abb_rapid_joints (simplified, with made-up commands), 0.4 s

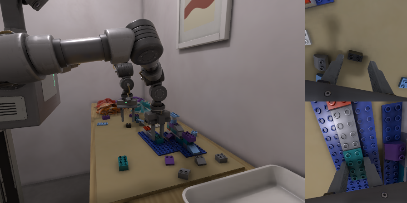R joints 102 4 -122 84 -60 16 -105, 559 -80 43, -1 0 -100, 100 9 -1, 30. L joints 109 20 -125 114 -57 6 -109, 470 171 60, 0 0 -100, -94 33 0, 50. Torso joints 659. Base. Camera 302 -756 361, 32 92 -20, 94 -33 -1
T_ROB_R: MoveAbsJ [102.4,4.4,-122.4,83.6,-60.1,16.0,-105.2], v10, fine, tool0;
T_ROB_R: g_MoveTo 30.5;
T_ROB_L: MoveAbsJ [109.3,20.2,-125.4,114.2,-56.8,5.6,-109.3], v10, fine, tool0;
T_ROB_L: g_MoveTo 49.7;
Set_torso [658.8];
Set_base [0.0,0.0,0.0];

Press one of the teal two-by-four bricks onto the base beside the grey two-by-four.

T_ROB_R: MoveAbsJ [100.0,3.8,-123.4,81.4,-58.9,15.0,-106.3], v30, fine, tool0;
T_ROB_R: g_MoveTo 0.2;
T_ROB_L: MoveAbsJ [109.1,20.0,-125.6,113.3,-56.8,6.1,-110.0], v10, fine, tool0;
